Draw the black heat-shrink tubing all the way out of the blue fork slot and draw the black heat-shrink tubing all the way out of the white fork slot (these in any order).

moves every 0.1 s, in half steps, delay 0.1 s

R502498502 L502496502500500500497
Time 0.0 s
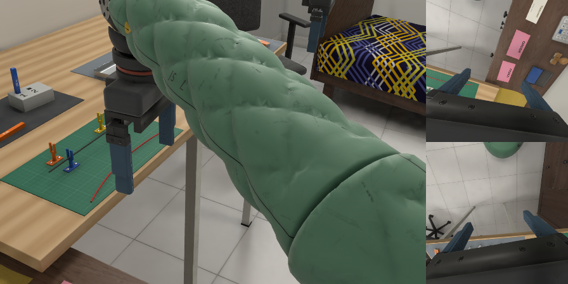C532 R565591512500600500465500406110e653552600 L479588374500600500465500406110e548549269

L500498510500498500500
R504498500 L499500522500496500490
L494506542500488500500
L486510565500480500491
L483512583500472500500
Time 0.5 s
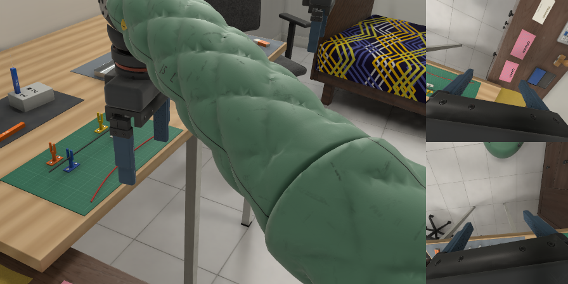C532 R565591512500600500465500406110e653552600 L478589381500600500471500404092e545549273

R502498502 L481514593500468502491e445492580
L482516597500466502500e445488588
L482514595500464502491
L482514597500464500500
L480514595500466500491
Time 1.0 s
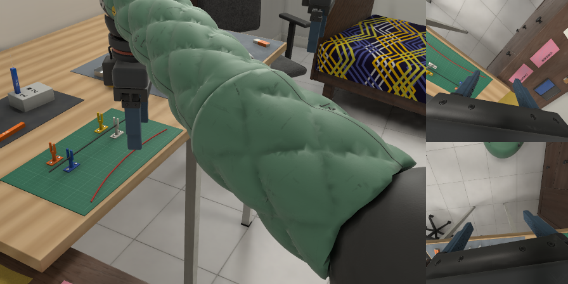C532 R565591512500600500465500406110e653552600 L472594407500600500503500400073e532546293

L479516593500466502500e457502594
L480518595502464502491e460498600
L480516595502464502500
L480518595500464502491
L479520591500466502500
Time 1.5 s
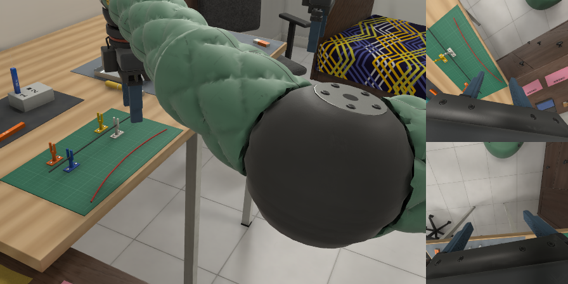C532 R565591512500600500465500406110e653552601 L465600433500600500536500407047e522545317

L479522593502466502491e474512605
L479524593502464500500e478512609
L479526591500464500496
L481530589500466502500
L481534589500464502500
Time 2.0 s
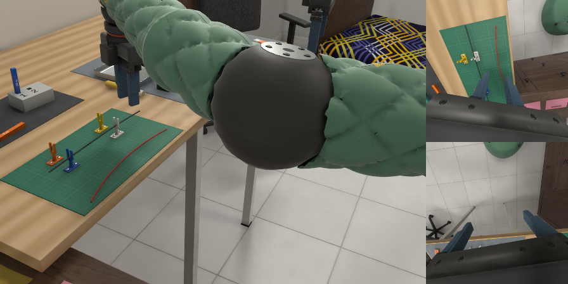C532 R565591513500600500465500406110e653552601 L459607460501600499565499424033e516547343

L481542579502464502500e494532602
L483552573502466502500e498536598
L486558555500470502500e499542586
L491564534500474502500e500546564
L497558516502482502500e500544542
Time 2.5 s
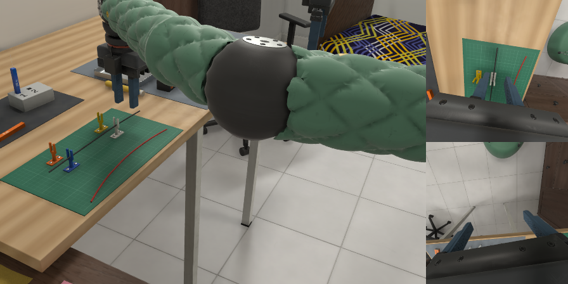C532 R565591513500600500465500406110e653552600 L455621480500600499586499449033e515554367

L500546506502492502500e501536528
L500528500
L500516498500500500500
L502508496
hold
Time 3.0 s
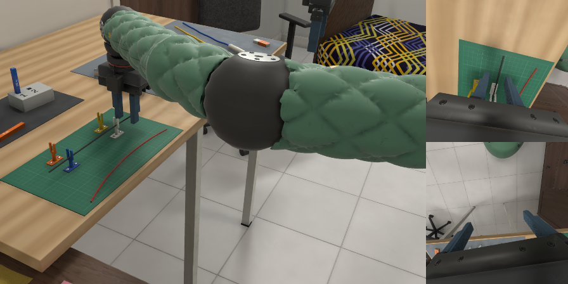C532 R565591513500600500465500406110e653552600 L454632482500600500589500454033e515559370

hold
L500498498
hold
L502498498500500500467
hold
L502496496
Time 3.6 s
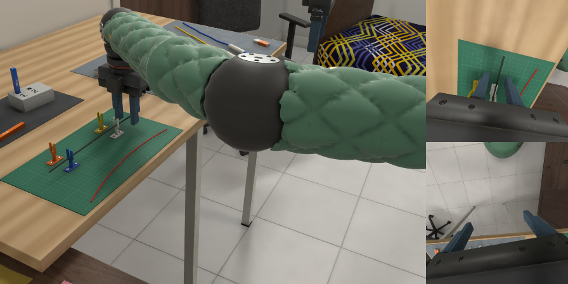C532 R565591513500600500465500406110e653552600 L454632482500600500589500454033e515560370

hold
hold
hold
L502496500
L506496508
L513498518500502500500
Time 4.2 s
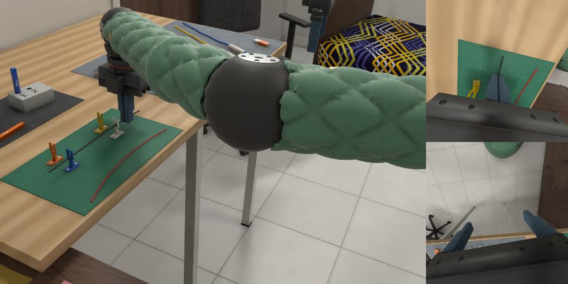C532 R565591513500600500465500406110e653552600 L454632482500600500589500454002e515560370

L521498531
L528496545502504500500
L536496559e508508566
L540496563500504502500
L544494566500506502500
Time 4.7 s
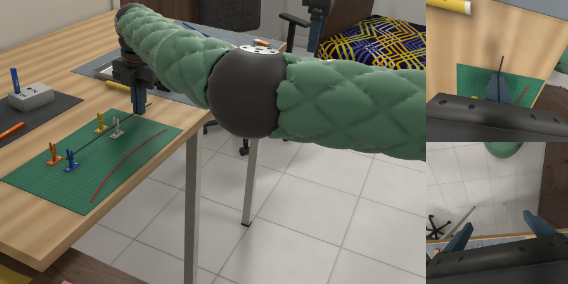C532 R565591513500600500465500406110e653552600 L461632494500600500588500452002e516560378

L546496562500506500500
L546496560500504500500e515516572
L548496562502504500500e517508569
L550496560502506500500
L552496560500506500500
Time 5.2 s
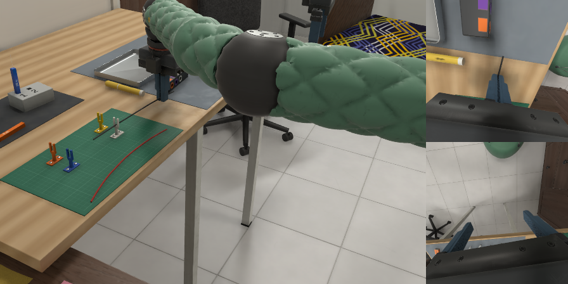C532 R565591513500600500465500406110e653552600 L474632512500600500585500447002e518560392

L552498558500504500500
L550496554500504500500
L548500548500504500500e522512561
L544504542502504500500e520514555
L535506533e518516545
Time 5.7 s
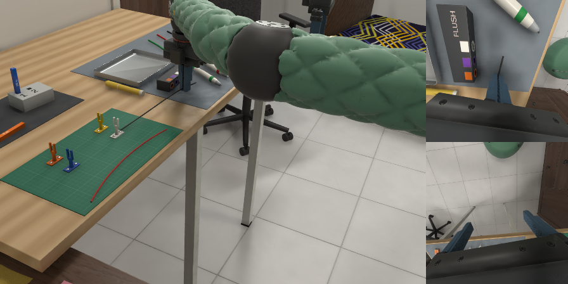C532 R565591513500600500465500406110e653552600 L487633528500600500583500444002e523561405

L527508521500502500500e516522541
L516508511500502500500e513520532
L510510508e511524530
Le509522524
L504500498
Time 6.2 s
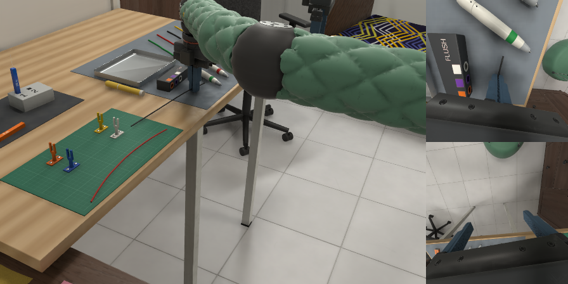C532 R565591513500600500465500406110e653552600 L492635533500600500582500442002e525562411

hold
hold
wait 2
L502494496
L502492494
hold
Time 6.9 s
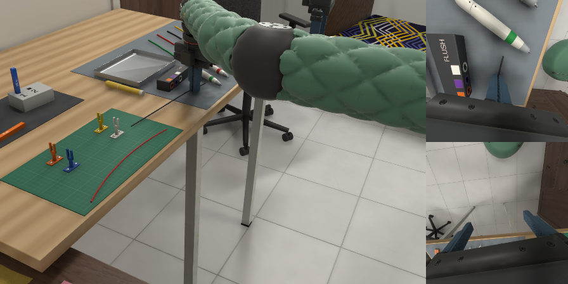C532 R565591513500600500465500406110e653551600 L493636533500600500582500442002e525563411

hold
hold
L502496498500500500520
hold
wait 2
L502492496
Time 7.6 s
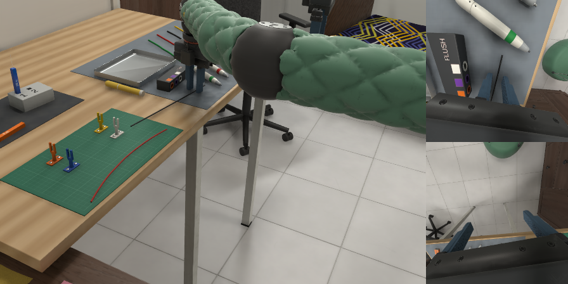C532 R565591513500600500465500406110e653551600 L493635533500600500582500442022e524562410

L502480496
L502464498
L502444498
L502426498500500500540
L502414498500500500540e511464518
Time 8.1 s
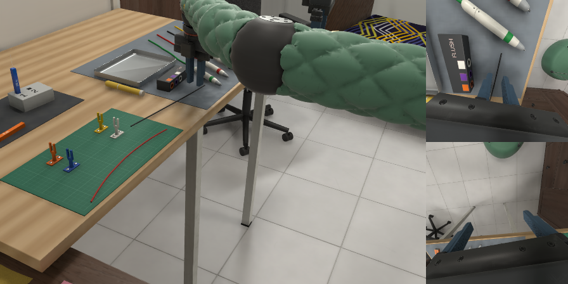C532 R565591513500600500465500406110e653551600 L493628533500600500582500442022e524559410

L502414498500500500540
L502426496500500500540
L502444496500500500540
L500458498500500500524
L502474498
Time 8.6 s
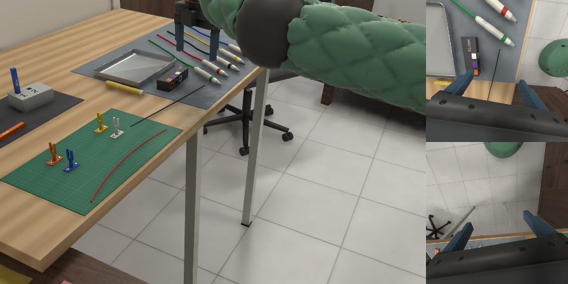C532 R565591513500600500465500406110e653551600 L493608533500600500582500442105e525549409

L502488498
hold
L502496496
hold
hold
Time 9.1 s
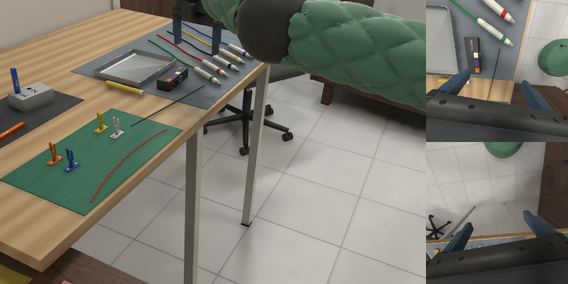C532 R565591513500600500465500406110e653551600 L493605533500600500582500442110e525547409

hold
hold
hold
hold
hold
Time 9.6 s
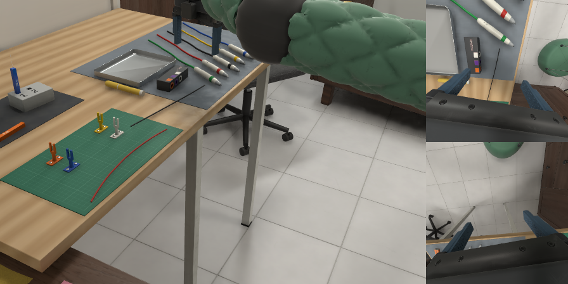C532 R565591513500600500465500406110e653551600 L493605533500600500582500442110e525547409

hold
hold
hold
hold
hold
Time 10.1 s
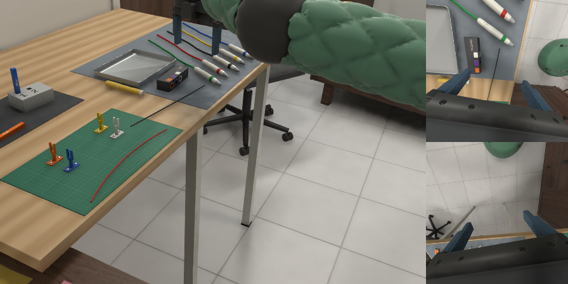C532 R565591513500600500465500406110e653551600 L493605533500600500582500442110e525547409

done
